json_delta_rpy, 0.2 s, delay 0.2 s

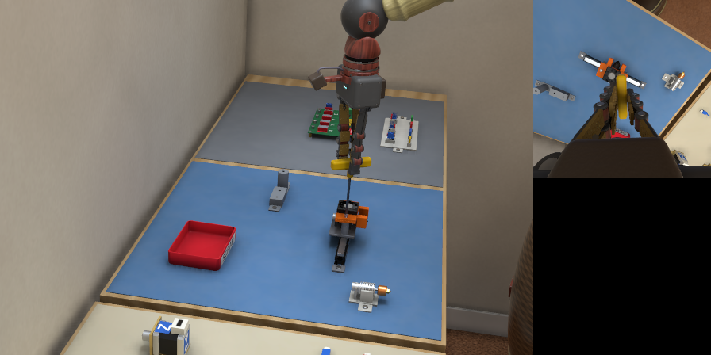R 501 273 187, 0 -1 -100, -68 73 0, 14. Camera 54 1682 844, 36 -83 -43, -91 -42 4

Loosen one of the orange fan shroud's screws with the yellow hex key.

{"arm": {"position": {"x": -0.5, "y": 0.0, "z": -0.3}, "rotation": {"roll": -0.1, "pitch": 0.0, "yaw": 24.4}, "grip": 0.00}}
